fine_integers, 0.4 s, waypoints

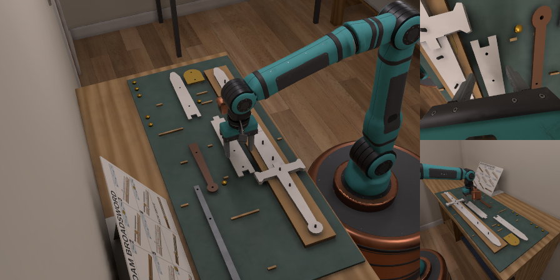R 622 137 66, 0 0 -100, 98 19 0, 68. Base. Camera 812 1183 1167, -7 -71 -70, -99 15 -5
62154,13681,6586,20010,24203,59,6847,0,0,0

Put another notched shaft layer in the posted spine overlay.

62187,13821,3062,20008,24196,54,6847,6,3,1
